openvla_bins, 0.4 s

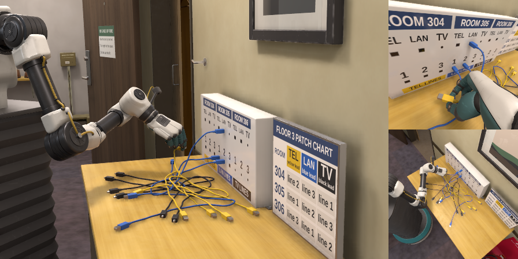R -51 61 1809, 28 80 54, 83 9 -55, 2, tips 15 35 123, 16 59 125, 7 45 63, -10 42 56, -22 42 51. Base. Camera 496, -2 -98 -19

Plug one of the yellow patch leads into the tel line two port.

126 129 134 133 172 133 0 128 128 128 128 128 128 128 128 128 128 128 128 128 128 128 128 128 128
